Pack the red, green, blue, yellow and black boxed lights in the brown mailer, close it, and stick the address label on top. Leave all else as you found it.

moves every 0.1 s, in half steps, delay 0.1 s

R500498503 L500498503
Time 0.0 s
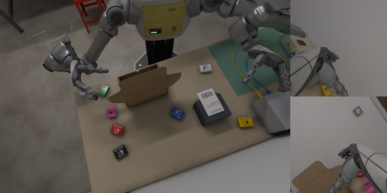C568 R443636324595519476479485403104t509490633i525612635m507613635r489613631e387710394 L595635315473526407405507530104t509510633i525388635m506387635r489387631e658653401

B498497502
B492489506
B483477512
B475466518
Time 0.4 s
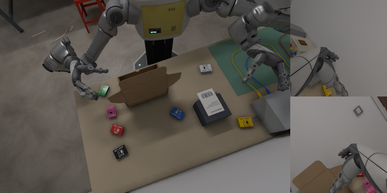C568 R442636325596519478480485403104t509490633i525612635m507613635r489613631e386710395 L595636317474526407404506529104t509510633i525388635m506387635r489387631e657653403

B469457523
B465451526
B463448529
B463448529
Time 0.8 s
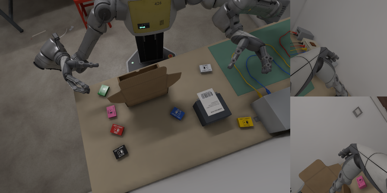C568 R431636333597519484487485402104t509490633i525612635m507613635r489613631e372710398 L584635335480526406403507523104t509510633i525388635m506387635r489387631e642653423

B465449528
B468454524
B473462520
B480473515
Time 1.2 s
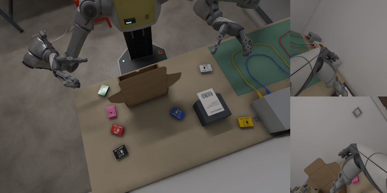C568 R419636339598519491494485401104t509490633i525612635m507613635r489613631e355710400 L571635354487526404401507515104t509510633i525388635m506387635r489387631e622653446

B489485509
hold
hold
hold
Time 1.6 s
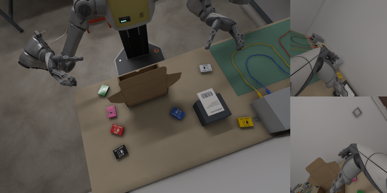C568 R416636341598519494496485401104t509490633i525612635m507613635r489613631e349710400 L568635358490526404401507513104t509510633i525388635m506387635r489387631e614653454

hold
hold
hold
hold
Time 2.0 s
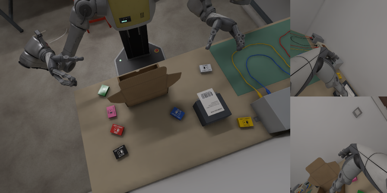C568 R416636341598519493496485401104t509490633i525612635m507613635r489613631e349710400 L568635358489526404401507513104t509510633i525388635m506387635r489387631e615653454

hold
Ri499500500m500495500r500499500
Ri496500500m499469495r499481501
Ri493500500m499443473r499449488
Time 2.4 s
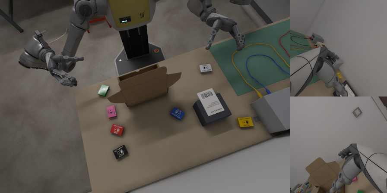C568 R416636341598519493496485401104t509490633i524612635m506609635r489612631e349710400 L568635358489526404401507513104t509510633i525388635m506387635r489387631e615653454

Ri493500499m500444454r500434456
Rm501467453r501452446
Rm501490475r502481458
Rm501497492
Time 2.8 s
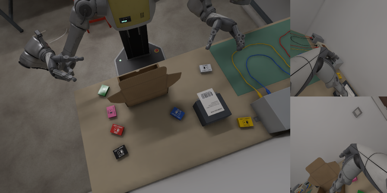C568 R416636341598519493496485401072t509490633i517608636m506548587r488543585e349710400 L568635358489526404401507513104t509510633i525388635m506387635r489387631e615653454

Rm500500495r501499493
Rr500501495
R501496504502498499500
R505492506503496495500
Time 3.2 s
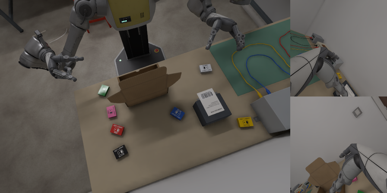C568 R416636341598519494496485401072t509490633i517608636m507547580r489543573e349710400 L568635358489526404401507513104t509510633i525388635m506387635r489387631e615653454

R513484510508492488500r500500499e496492495
R521476514516488482500e491486492
R528468519524482476500e488480489
R530460522530476471500e489476483
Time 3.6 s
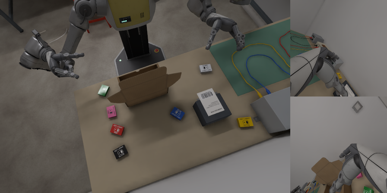C568 R419632343600509501502493400072t509490633i517608636m507547580r489543571e348708399 L568635358489526404401507513104t509510633i525388635m506387635r489387631e615653454

R533454525539472466500e486472483
R533448525550468463500e485468481
R533444522560466459500e484462480
R531442516571464458500e482460478
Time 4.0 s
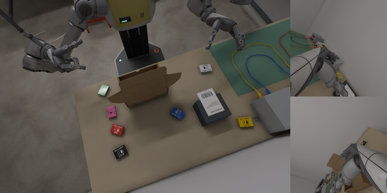C568 R426621349596482520524520405072t509490633i517608636m507547580r489543571e345702396 L568635358489526404401507513104t509510633i525388635m506387635r489387631e615653454

R526442507583462459500e481456479
R523442494593462459500e481450479
R519448479605462459500e481450482
R517456461618462461500e479446481
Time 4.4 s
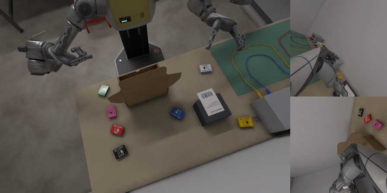C568 R431609349581446522553553434072t509490633i517608636m507547580r489543571e340693392 L568635358489526404401507513104t509510633i525388635m506387635r489387631e615653454

R514466445625464464500e479442484
R511476427632468463500e479440486
R508488414639470462500e480440488
R501500402645474460500e481440489
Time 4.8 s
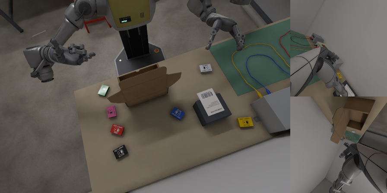C568 R433600334560425472580558517072t509490633i517608636m507547580r489543571e336681388 L568635358489526404401507513104t509510633i525388635m506387635r489387631e615653454

R496512396647478456500e485444491
R489522391650482451500e490446490
R483530390651486442500e492450491
R479538394649492436500e497458490
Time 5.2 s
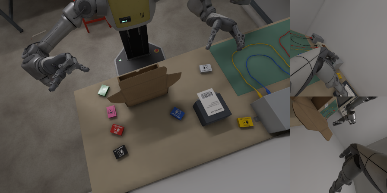C568 R432604312551460424582496557072t509490633i517608636m507547580r489543571e333669386 L568635358489526404401507513104t509510633i525388635m506387635r489387631e615653454

R476550401647498433500
R477560411642502431500
R480568421635508432500
R484576436629512434500
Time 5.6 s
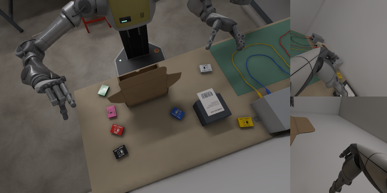C568 R427619288553532422553415501072t509490633i517608636m507547580r489543571e332660385 L568635358489526404401507513104t509510633i525388635m506387635r489387631e615653454

R488582450622516438500e507476487
R490584465613520445500
R488580476602522451500
R491576489591524457500e507486489
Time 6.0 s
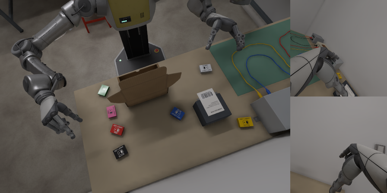C568 R425638279567560457513433427072t509490633i517608636m507547580r489543571e332655383 L568635358489526404401507513104t509510633i525388635m506387635r489387631e615653454

R493572495582524465500e505480491
R494560502570522472500e505480491
R495550507555518479500e503486495
R496540508544516485500
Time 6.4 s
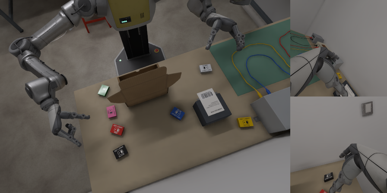C568 R424651279577560478490476403072t509490633i517608636m507547580r489543571e333652382 L568635358489526404401507513104t509510633i525388635m506387635r489387631e615653454

R496528508531512491500
R498518507519506495500
hold
hold
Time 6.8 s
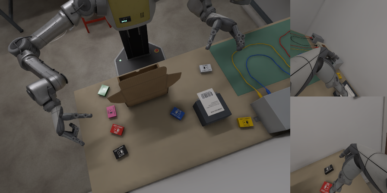C568 R423658281581557486481502402072t509490633i517608636m507547580r489543571e333651381 L568635358489526404401507513104t509510633i525388635m506387635r489387631e615653454

R501498502500500500500
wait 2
R498496501 Li499500500m500504500
Li497500500m499525496r499517501
Li494500500m499554477r499546491
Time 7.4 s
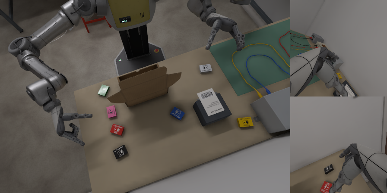C568 R423658280581557486481502402072t509490633i517608636m507547580r489543571e333650381 L568635358489526404401507513104t509510633i524387635m506390635r489387631e615653454

Li493500500m500557458r500566460
Lm501536454r501551443
Lm501514471r502522451
hold
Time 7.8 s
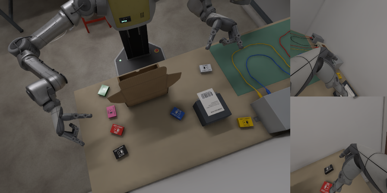C568 R423658280581557486481502402072t509490633i517608636m507547580r489543571e333650381 L568635358489526404401507513074t509510633i517389635m506451590r488457585e615653454

Lm500501493
Lm500500495
hold
L496504501501502502500
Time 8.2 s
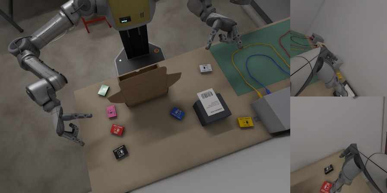C568 R423658280581557486481502402072t509490633i517608636m507547580r489543571e333650381 L568635358489526404401507513073t509510633i517389635m506453581r490457572e615653454

L490510500504506505500
L483516498508510507500e499502498
L476522496510512510500e499498496
R500498503 L471526495514514514500e499500493
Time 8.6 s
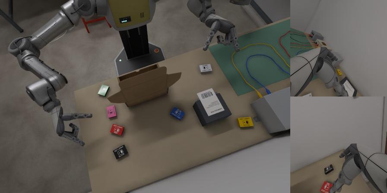C568 R424658280581557486481502402072t509490633i517608636m507547580r489543571e333650381 L565638358484529406402503518073t509510633i517389635m506453580r490457572e615653454

L463532496515518519500e500504497
L456536500518522522500e500502500
L448540503520524525500e499498498
L444538507522526531500e501502502
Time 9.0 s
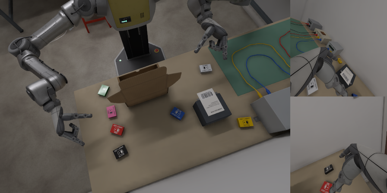C568 R423658280581557486481502402072t509490633i517608636m507547580r489543571e333651381 L556645357468536413405487530073t509510633i517389635m506453580r490457572e615653453

L436536510525526537500e502502499
L430532515525528544500e501504502
L425524522526528548500e498498501
L423514526528528554500e498500501
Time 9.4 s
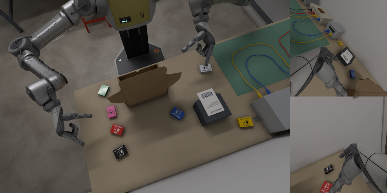C568 R423658280581557486481502402072t509490633i517608636m507547580r489543571e333650381 L542653360443538427420457541073t509510633i517389635m506453580r490457571e614653453

L421498530531526560500e497498497
L424484530531524567500e499506498
L430464528532520572500e499502498
L439444523534516578500e500506497
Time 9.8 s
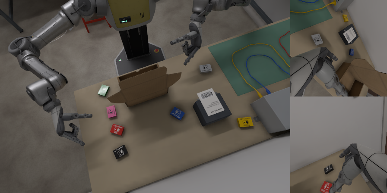C568 R423658280581557486481502402072t509490633i517608636m507547580r489543571e333651381 L527652365421524443448424540073t509510633i517389635m506453580r490457571e614653453

Re502498499 L450426515535512582500e500502497
L468412502538506588500e499506498
L489398486538500592500e499506498
L513394469541494595500e498514494
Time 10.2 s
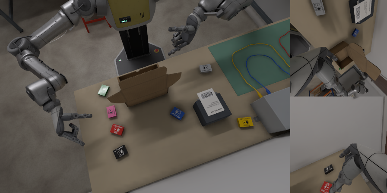C568 R423658280581557486481502402072t509490633i517608636m507547580r489543571e333650381 L516634368415484451509402515073t509510633i517389635m506453580r490457571e614652453

L538394449544488596500e499512496
L566398429545482597500e498512494
L593410415548476598500e499510498
L616432401552472597500e498512494
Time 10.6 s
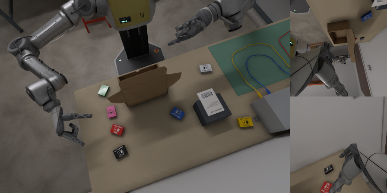C568 R423658280581557486481502402072t509490633i517608636m507547580r489543571e333650381 L526612355442454433568428491073t509510633i517389635m506453580r490457571e614652452

L634452395555470597500e498510494
L638476397557470596500e497510490
L630492406558474594500e496510485
L607502419557480593500e495508481
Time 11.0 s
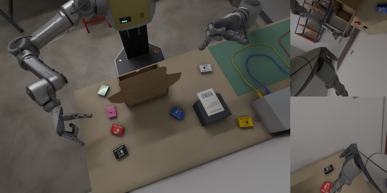C568 R424658280581557486481502402072t509490633i517608636m507547580r489543571e333650381 L554604333487463408599490490073t509510633i517389635m506453580r490457571e614652451

L580506430557488593500e493508475
L553508442556494588500e491504463
L534512447558498587500e489504460
L525520449561498585500e487500459
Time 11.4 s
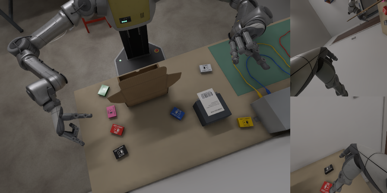C568 R423658280581557486481502402072t509490633i517608636m507547580r489543571e333650381 L570607318505502400585552505073t509510633i517389635m506453580r490457571e613652447

L525538449566496578500e486500457
L524558453572496570500e485498456
L527580460578494565500e484498454
L523594474583494559500e483496457
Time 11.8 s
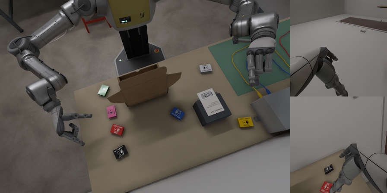C568 R423658280581557486481502402072t509490633i517608636m507547580r489543571e333650381 L575619308493548413548578540073t509510633i517389635m506453580r490457571e611651440

L512600493584498553500e484496461
L497592513580504548500e485494466
L484578531576510544500e485492466
L471558544570516539500
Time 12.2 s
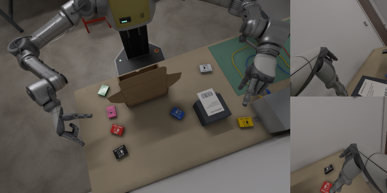C568 R424658280581557486481502402072t509490633i517608636m507547580r489543571e333650382 L576641308467581452522556580073t509510633i517389635m506453580r490457571e608651433

L463544553564522535500
L460526558558526530500
L459510561551528528500
L462498561544528526500
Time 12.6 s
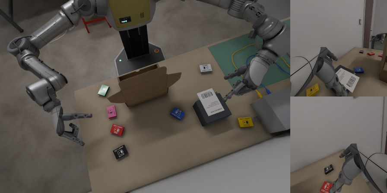C568 R423658280581557486481502402072t509490633i517608636m507547580r489543571e333650382 L567649321443582496526523594073t509510633i517389635m506453580r490457571e606649428

L467490560537528524500
L471484557532528520500e488488479
L477480552527526517500
L484480544521524514500
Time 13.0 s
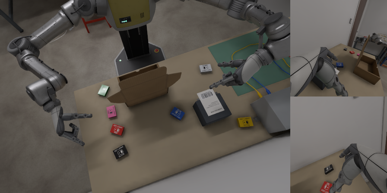C568 R423658280581557486481502402072t509490633i517608636m507547580r489543571e333650382 L560647334433568528542504591073t509510633i517389635m506453580r490457571e604647424

L489482537517520512500
L491484530513516510500
L495488522508512507500
L497492515504508505500
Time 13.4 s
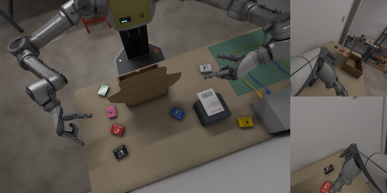C568 R423658280581557486481502402072t509490633i517608636m507547580r489543571e333650382 L558643342432559544553498585073t509510633i517389635m506453580r490457571e603646422

hold
hold
L500498503
hold
R504500505t501504501i500501500 L497500500t500496501i499502501
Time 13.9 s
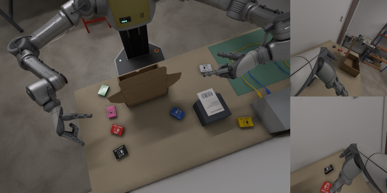C568 R423658280581557486481502402072t509490633i517608636m507547580r489543571e333650382 L557643343433557546556498583073t509510633i517389635m506453580r490457571e602646421

R518510506500500503500t501507501i499497500 L489510486t501493501i499506501
R536524510501500507500t502510501i500494500 L476520470t502490501i500509501
R557542516503500510500t502511500i500491500 L461534452t502489500i500510500
R569552519503500513500t502510500i500490500 L451544439t502491500i500510500e459510443
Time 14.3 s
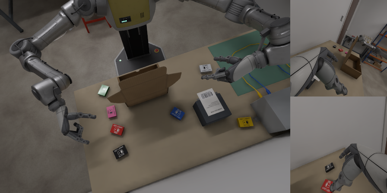C568 R427660281579559486481502402063t510497634i516604636m507547580r489543571e334652380 L555645340433557546556498583063t510503634i516396636m506453580r490457571e600647419

R573558521502500512500t502509500i500490500 L444548434t502491500i500509500
R563556518500500510500t502509500i500490500 L443548433499500498500t502491500i500510500
R540550514501500507500t502510500i500491500 L442548431496500495500t502490500i500510500
R519540508t500505500i500496500 L442546431494500492500t500496500i500503500
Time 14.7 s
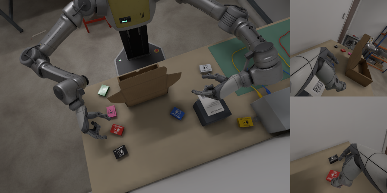C568 R442673285574566487481502402042t512511634i516590636m507547580r489543571e342660374 L543656325433557547556498583042t512490634i516410636m506453580r490457571e592650407

R504522505t501520497i501481497m500500497r500500497 L442546434489498483500t501481498i501518498m500500497r500500497
Rt500499500i500499500m500499500r500501500 L444542437484498477500t500501500i500501500m501500500r499500500
Rt500499500i500498500r500500501 L452534446480498472500t500499500i500499500m500500501
Ri499508501m500500502 L458530454477500472500t499506500r500500502
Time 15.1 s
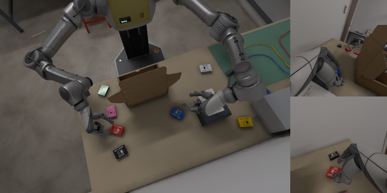C568 R443678285573567487481502402027t514521634i517580635m507547579r489544570e343664373 L532665311440568542556498583028t514480634i517420636m507453579r489457570e579650396

R501498502 L464532462477500472500t500501500
L468536467480498472500
L477538478485498479500e484504490
L486534489490500488500e489506493
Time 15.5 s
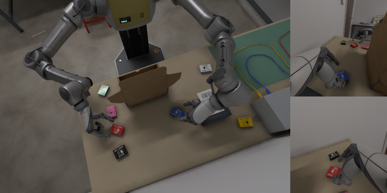C568 R443678285573567487481502402034t513516634i516585636m507547580r489543572e343664373 L525673302455583532555498583034t513483634i516415636m506453581r489457572e573650392

L496520498
hold
hold
hold
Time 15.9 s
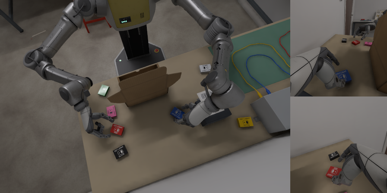C568 R443678285573567487481502402034t513516634i516585636m507547580r489543572e343664373 L524677301458586530556498583034t513483634i516415636m506453581r489457572e573650391

hold
hold
R501496504
L501496504
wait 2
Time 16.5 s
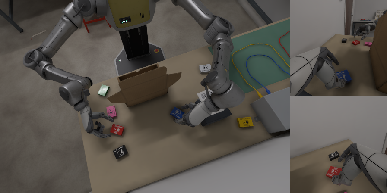C568 R443677286573567487481502402034t513516634i516585636m507547580r489543572e343664374 L524677301458586530555499583034t513483634i516415636m506453581r489457572e573650391

hold
R520510499501500504500
R536524497502500509500 L501498504
R536534497502500509500
R520536499t500502500i500498500
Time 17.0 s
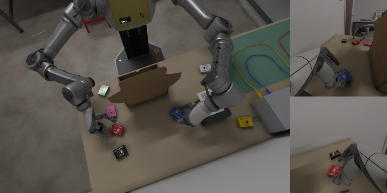C568 R446680285571569487481502402034t513516634i516585636m507547580r489543572e346665371 L524677301458586530555499583034t513483634i516415636m506453581r489457572e573650392

R507524502500500503500t501505500i500494500
R500510503
R500500503i500494500
R500502503t500503500i500494500
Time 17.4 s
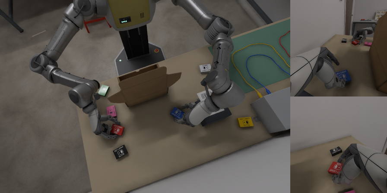C568 R449685285570571488481502402029t513519634i516582636m507547580r489543572e349668370 L524677301458586530555499583034t513483634i516415636m506453581r489457572e573650392

R501502502t500503500i500494500
R501498502t500499500i500498499e502494496
R500480503t500504500i500495499m500500499r500500499
R497460503t500509499i501491498m500500497r500500497
